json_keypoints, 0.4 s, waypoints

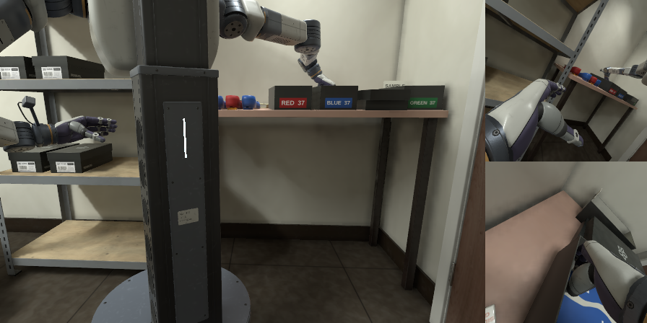R 307 -878 850, 1 -1 -100, -48 -88 0, 19, tips 15 23 125, 15 70 125, 7 44 68, -10 42 60, -22 41 54. L 237 123 764, -30 -93 -23, -87 36 -34, 96, tips 15 12 123, 21 -106 124, 4 -106 125, -13 -107 122, -28 -104 102. Base. Camera -727 171 854, 85 -47 -21, -49 -87 0
{"right": {"points": [306.5, -877.2, 970.2, 316.7, -860.9, 850.2, 298.0, -895.2, 850.3], "thumb": [14.8, 22.8, 124.6], "index": [15.2, 69.9, 125.5], "middle": [6.7, 44.0, 67.9], "ring": [-10.0, 41.7, 59.8], "little": [-22.1, 40.7, 54.1]}, "left": {"points": [273.1, 233.6, 792.5, 187.1, 143.6, 744.8, 287.7, 101.4, 784.0], "thumb": [15.0, 12.0, 123.1], "index": [21.1, -105.7, 124.2], "middle": [4.0, -106.2, 125.3], "ring": [-12.5, -106.9, 121.5], "little": [-28.1, -104.4, 102.2]}, "base": [0.0, 0.0, 0.000]}

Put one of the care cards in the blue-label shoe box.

{"right": {"points": [318.3, -833.4, 970.4, 334.8, -819.0, 850.8, 319.5, -855.4, 850.8], "thumb": [14.7, 23.2, 124.6], "index": [15.2, 70.0, 125.5], "middle": [6.1, 44.2, 71.6], "ring": [-10.1, 41.0, 63.2], "little": [-20.5, 38.8, 59.3]}, "left": {"points": [273.8, 233.1, 793.4, 187.3, 144.2, 744.7, 287.4, 100.9, 784.1]}}
